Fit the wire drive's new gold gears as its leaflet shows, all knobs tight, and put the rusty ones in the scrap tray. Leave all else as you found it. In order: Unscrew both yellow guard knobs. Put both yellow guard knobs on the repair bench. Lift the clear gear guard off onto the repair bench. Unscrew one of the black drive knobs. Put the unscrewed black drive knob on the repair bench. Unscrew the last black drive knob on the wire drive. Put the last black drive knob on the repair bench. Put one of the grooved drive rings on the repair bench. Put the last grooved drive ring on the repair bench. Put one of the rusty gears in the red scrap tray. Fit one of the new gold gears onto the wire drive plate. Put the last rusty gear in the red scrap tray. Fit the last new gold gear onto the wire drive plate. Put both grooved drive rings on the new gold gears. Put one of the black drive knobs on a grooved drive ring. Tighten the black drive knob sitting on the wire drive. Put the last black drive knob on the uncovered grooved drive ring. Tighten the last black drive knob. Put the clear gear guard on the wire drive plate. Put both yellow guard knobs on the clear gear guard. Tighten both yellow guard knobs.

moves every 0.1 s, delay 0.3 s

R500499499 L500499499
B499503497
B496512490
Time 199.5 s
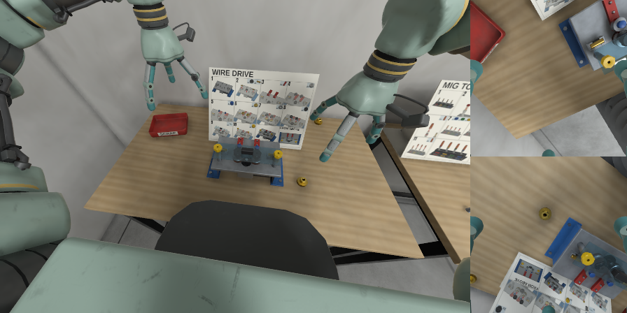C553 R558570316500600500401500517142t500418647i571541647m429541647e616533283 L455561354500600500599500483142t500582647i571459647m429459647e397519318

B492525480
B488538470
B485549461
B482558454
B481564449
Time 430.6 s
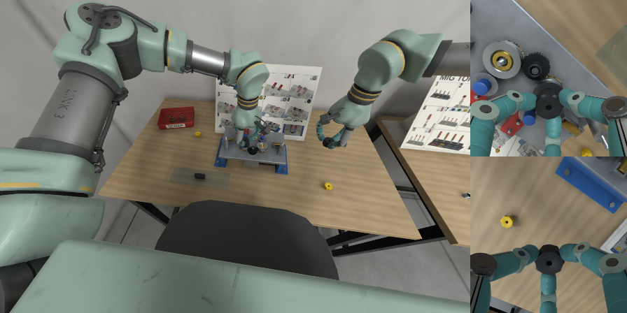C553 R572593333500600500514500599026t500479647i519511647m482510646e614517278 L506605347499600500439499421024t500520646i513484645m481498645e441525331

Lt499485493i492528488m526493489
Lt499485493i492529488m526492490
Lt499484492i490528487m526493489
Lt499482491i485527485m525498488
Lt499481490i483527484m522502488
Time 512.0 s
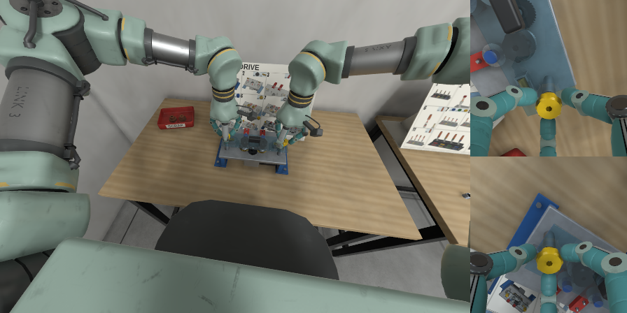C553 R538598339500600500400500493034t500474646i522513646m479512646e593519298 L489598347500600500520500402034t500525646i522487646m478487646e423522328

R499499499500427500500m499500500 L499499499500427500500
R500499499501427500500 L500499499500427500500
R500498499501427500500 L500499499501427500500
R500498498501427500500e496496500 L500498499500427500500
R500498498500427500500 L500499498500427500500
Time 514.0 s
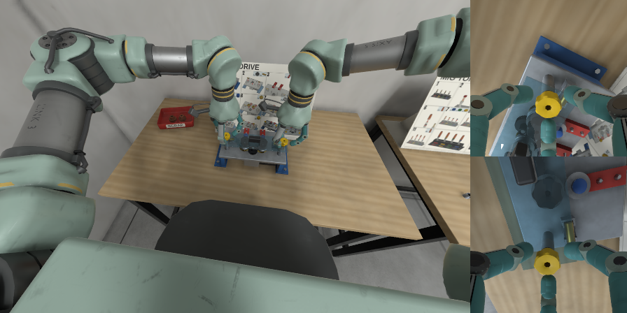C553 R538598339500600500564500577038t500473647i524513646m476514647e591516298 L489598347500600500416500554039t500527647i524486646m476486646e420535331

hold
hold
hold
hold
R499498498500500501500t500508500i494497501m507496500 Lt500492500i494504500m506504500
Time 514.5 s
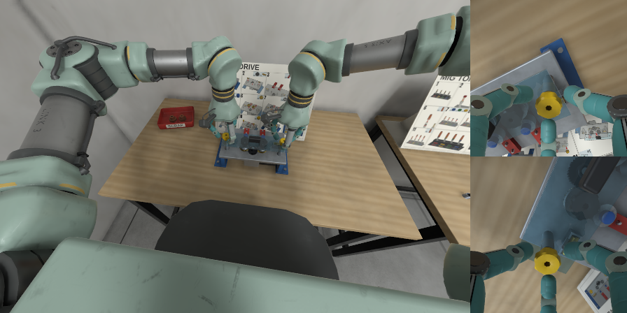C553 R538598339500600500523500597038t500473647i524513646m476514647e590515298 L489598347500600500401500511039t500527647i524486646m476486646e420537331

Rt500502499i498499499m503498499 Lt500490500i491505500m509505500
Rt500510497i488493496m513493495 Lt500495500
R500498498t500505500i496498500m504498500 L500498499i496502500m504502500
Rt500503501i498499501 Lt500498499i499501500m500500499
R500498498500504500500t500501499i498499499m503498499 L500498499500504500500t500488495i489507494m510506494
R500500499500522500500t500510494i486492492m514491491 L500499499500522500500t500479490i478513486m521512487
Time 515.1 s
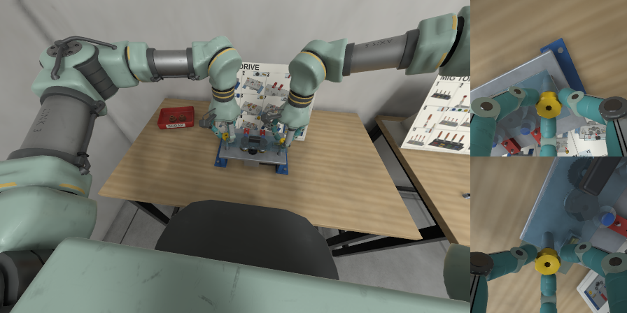C553 R538598339499600500523500597024t500479645i517510645m483510645e591515297 L489598347500600500401500511025t500521647i517490647m483490647e420537331

R500500499500543500500t500518489i476486484m524486483 L500499499500543500500t500475487i472516480m527516482
R500499498500560500500t500520489i475486483m525485482 L500498499500560500500
R500498498500568500500i476487484m524485484 L500498499500568500500t500482491i480514487m519510489
R499498498500571500500m523485484 L500498499500571500500t500484492i482514488m517509490
R499498499500572500500 L500498499500572500500t500483491i481515487m519510489
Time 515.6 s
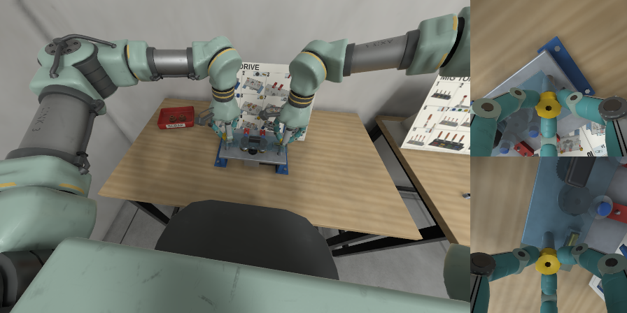C553 R538598338499600500562500578021t500481645i516509644m485510644e591516297 L489598347500600500415500552021t500519646i515489646m484492645e420535331

R499498499500573500500i477486484 L500498499500573500500t500480490i478516485m521511487
R499498499500573500500e497500502 L500498499500573500500t500478488i475518482m524513485
R499498499500573500500 L500498499500573500500t500477488i474518481m525513484
R499498499500572499500 L500498499500572500500
R499498499500572499500 L500498499500572499500
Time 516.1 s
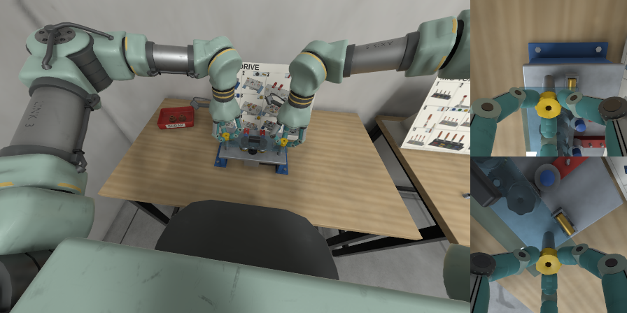C553 R538598338499600500600501503021t500481645i516509644m485510644e591517297 L489598347500600500485500599021t500519646i516490646m484491645e421531330

R499498499500572499500 L500498499500572500500
R499498499500573500500 L500498499500572500500
R499498499501573500500 L500498499500572500500i475520481
R500498499501573500500 L500498499500572500500
R500498499500572500500 L500498499500573500500
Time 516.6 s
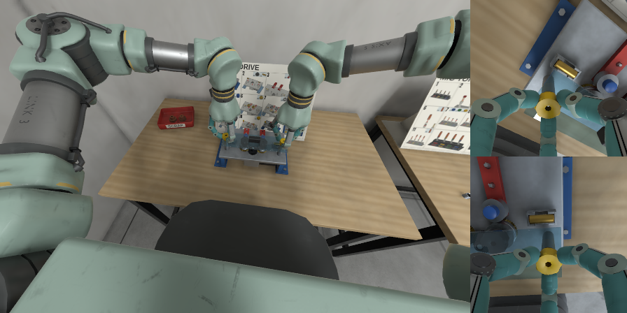C553 R538598338501600500559500419021t500481644i516509644m485510644e591517298 L489598347500600500573500568021t500518646i515489646m485491645e422527330

R500498500500572500500 L500498499500573500500
R500498500500572500500e498503502 L500498499500573500500
R500498500500572500500 L500498499500572500500
R500498499500573500500 L500498499500572500500
R500498499500573500500 L500498499500572500500
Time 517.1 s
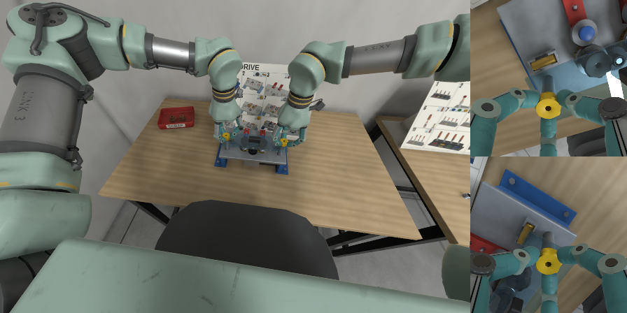C553 R538598338500600500466500406021t500481645i516509644m485510644e592518298 L489598347500600500597500477021t500518646i515490646m484491645e423524329

R500498499500572500500 L500498499500571500500
R500498499500566500500t500513494i482490490m515488490 L500498499500566500500t500480489i478519483m523512486
R500498499500560500500t500512495i483491491m514488491 L500498499500561500500t500483492i482518487m519509490
R500498499500555500500 L500498499500556500500t500481490i480519484m522510487
R500498499500553500500t500515493i480491488m516485489e498502502 L500498499500553500500t500478488i477521482m525511485
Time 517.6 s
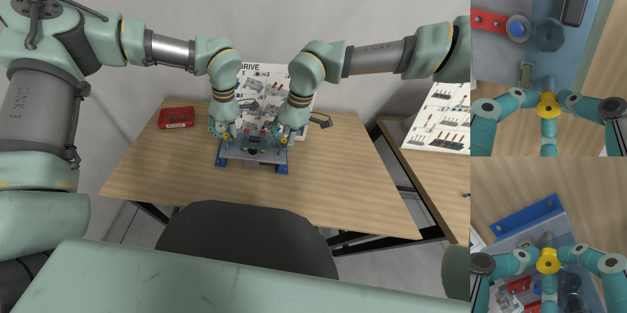C553 R538598338500600500403500475021t500481645i516509644m485510644e592519298 L489598347500600500537500407021t500518646i515490646m484492645e423522328

R500498499500552500500t500517491i476491486m517483487 L500498499500552500500t500477487i476522480m527511483
R500498498500550500500t500519490i473491484m518480485 L500498499500550500500i477522481
R500498498500537500500i472493484m517479485 L500498499500537500500i479523481m528509483
Ri472495484m516478485 Li480525481m529507483
Rm516477485 L499498499
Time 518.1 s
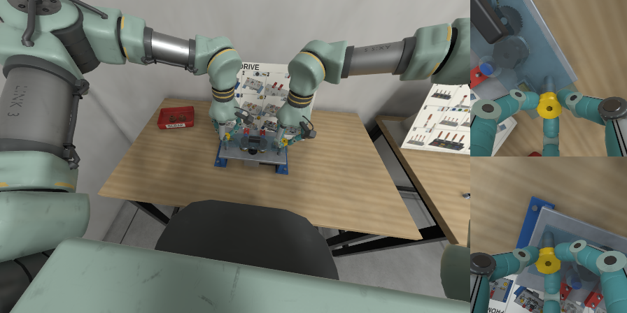C553 R538598338500600500414500550020t500481645i518504644m488513644e593520298 L489598347500600500461500408021t500518646i512488645m482495645e424520328

Ri472497484m515475485 Li481527481m531504484
hold
Ri471498484m515474484 Li481528480m532502483
Rt500510495i486496493m509487493 Lt500488495i488514492m516504493
Rt500501500i500499500m501500500 Lt500499500i499499500m500501500
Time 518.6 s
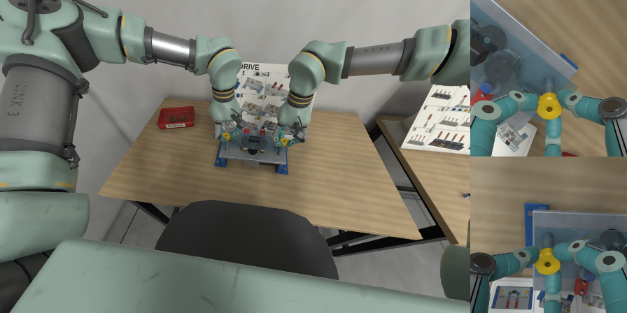C553 R538598338500600499420500560020t500481645i517504644m488513644e593520298 L489598347500600500450500413021t500518646i513488645m481496645e424520328

Rt500498500i501501500m499501500 Lt500501500i501499500m499500500
Rt500497500i502502500m497501500 Lt500502500i503499500m498498500
R500494499t500496500i502502500m496500500 L499494499t500503499i504499499m498497499
R500485499t500492501i507507501m490502501 L499486499t500508499i509498500m494493500
R503477496t500488501i510510501m484504501 L496478497500499500500t500516499i516495500m489489501
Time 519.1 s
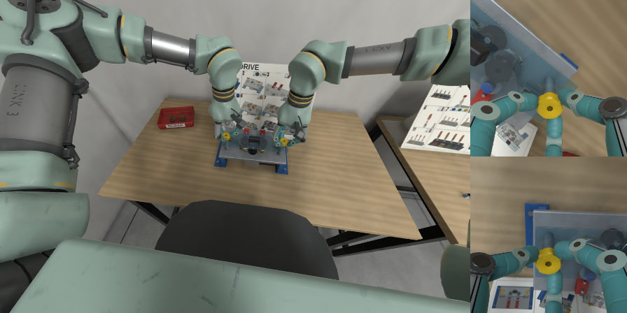C553 R538598338500600499420500561026t500478645i520505644m486516645e593520298 L489598347500600500450500414026t500521647i515486646m479495645e424520328

R509473491500498500500t500489501i509510501m486503501 L489473494500495500500t500513500i514496501m491490501
R519472483500496500500i506507501m491502501 L477472488500491500500m494493501
R529471475500494500500i503504501m496500501 L465471483500486500500i504500501
R538470467500493500500m498500501 L455471479500484500500m499498500
R543471462500493500500t500499500 L448471476500482500500
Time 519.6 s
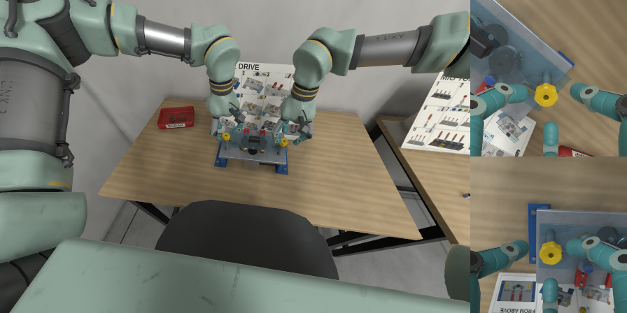C553 R541590336500600500419500559053t500465646i530516646m471518646e595516295 L485590345500600500454500411055t500536646i530481646m469484646e420516325

R545472461500493500500i501501500 L446472475500482500500m500499500
R544475463500493500500 L447475476500482500500
R538480468499494499500 L455479479500484500500
R528485476499495499500 L466485484499488501500
R518490484 L478491490499492501500
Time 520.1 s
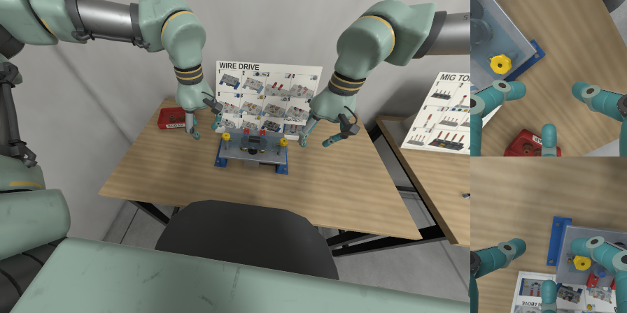C553 R556580323499600500414499552055t500464646i531517646m469518647e610511279 L467580338501600500474501403056t500536646i531482647m469482646e401511316

L489495495
hold
R501499498500500500500
hold
hold
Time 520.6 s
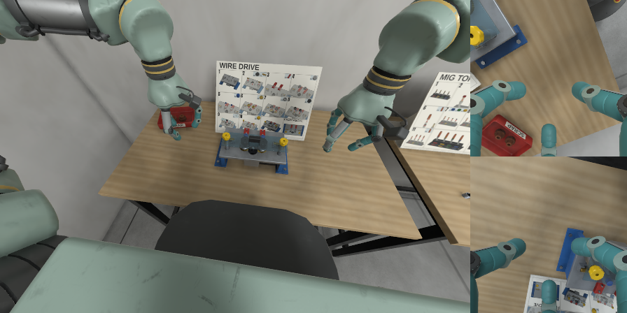C553 R563576317500600499412500548056t500464646i531518646m469518647e616510270 L458577335500600500486500401056t500536646i531482647m469482646e392510310

hold
hold
hold
hold
hold
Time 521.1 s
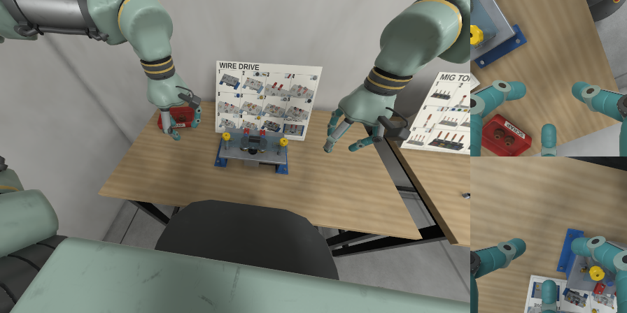C553 R564576317500600499412500548056t500464646i531518646m469518647e616510270 L458577335500600500486500401056t500536646i531482647m469482646e392510310

hold
hold
hold
hold
hold
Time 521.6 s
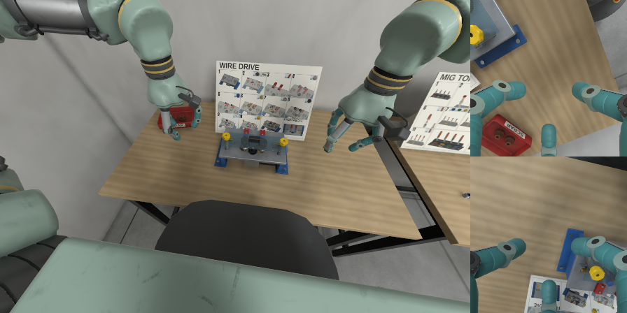C553 R564576317500600499412500548056t500464646i531518646m469518647e616510270 L458577335500600500486500401056t500536646i531482647m469482646e392510310

done
